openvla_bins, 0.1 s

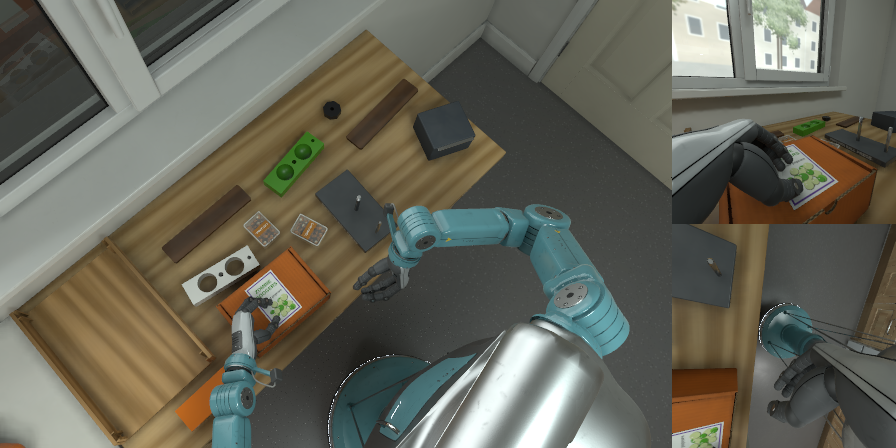R 59 141 1187, -81 46 37, 58 51 64, 16, tips 15 31 124, 21 62 125, 4 62 125. L -147 197 1218, 49 -25 84, 49 87 -3, 24, tips 16 -28 124, 21 -66 126, 4 -66 125. Base. Camera 1319, 4 -31 -95

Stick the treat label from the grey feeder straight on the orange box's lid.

128 128 128 128 128 128 42 128 128 128 128 128 128 128 128 128 128 128 128 128 128 128 64 128 128 128 128 128 128 128 128 128 128 128 128
